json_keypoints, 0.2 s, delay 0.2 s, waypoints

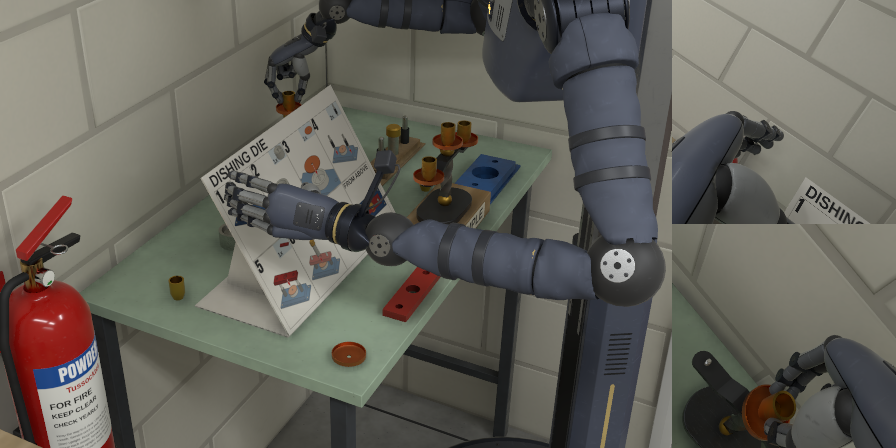R 442 -491 174, 0 0 -100, 97 -23 0, 20, tips 14 28 124, 24 63 125, 6 63 125, -9 40 62, -21 40 55. L 476 133 303, 36 -91 -18, -90 -29 -32, 96, tips 15 12 123, 21 -106 124, 4 -106 125, -13 -107 122, -28 -104 102. Base. Camera 447 1398 989, -4 -86 -51, -100 6 -2
{"right": {"points": [442.9, -491.3, 293.7, 423.2, -486.2, 173.8, 461.7, -495.4, 173.6], "thumb": [14.1, 28.3, 123.9], "index": [23.7, 62.9, 125.3], "middle": [6.2, 62.9, 124.9], "ring": [-9.3, 39.8, 62.2], "little": [-20.6, 39.9, 55.2]}, "left": {"points": [432.4, 242.5, 325.5, 423.6, 115.8, 285.0, 528.2, 149.9, 321.8], "thumb": [15.0, 12.0, 123.1], "index": [21.1, -105.6, 124.2], "middle": [4.0, -106.2, 125.3], "ring": [-12.6, -106.9, 121.5], "little": [-28.1, -104.4, 102.2]}, "base": [0.0, 0.0, 0.000]}

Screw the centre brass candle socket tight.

{"right": {"points": [443.4, -491.2, 293.8, 437.2, -479.9, 173.8, 449.0, -501.8, 173.7], "thumb": [15.9, 37.7, 121.3], "index": [22.8, 58.0, 123.9], "middle": [6.4, 57.5, 123.1], "ring": [-10.3, 39.8, 58.6], "little": [-20.6, 40.0, 52.9]}, "left": {"points": [433.5, 241.6, 325.2, 424.7, 114.9, 284.7, 529.3, 149.1, 321.5]}, "base": [0.0, -0.1, -0.001]}
